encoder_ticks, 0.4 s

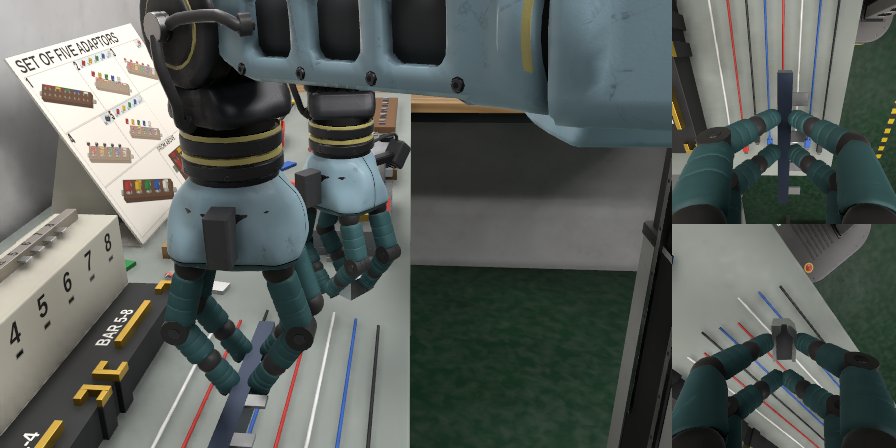R joints 80 -8 -95 92 80 -87 -40, 311 134 86, 1 0 -100, -77 63 -1, 14, tips 19 -15 130, 19 15 130, -19 4 127, -19 -7 127. L joints 80 91 -83 129 87 -87 38, 355 349 135, 0 0 -100, -100 1 0, 5, tips 18 11 130, 19 -10 130, -19 -10 130, -19 11 130. Torso joints 738. Base. Camera 255 720 392, 10 -92 -39, -100 -10 -2
2963,1962,968,3094,2957,1061,1587,14,19,-15,130,19,15,130,-19,4,127,-19,-7,127,2953,3080,1098,3511,3043,1062,2475,5,18,11,130,19,-10,130,-19,-10,130,-19,11,130,738,0,0,2048

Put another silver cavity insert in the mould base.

3018,2065,1020,3212,3013,1016,1593,0,19,-3,125,19,-6,120,-19,-7,121,-19,4,121,2954,3080,1099,3512,3043,1059,2477,0,18,-12,118,20,27,103,-18,28,100,-18,-28,99,739,0,0,2048
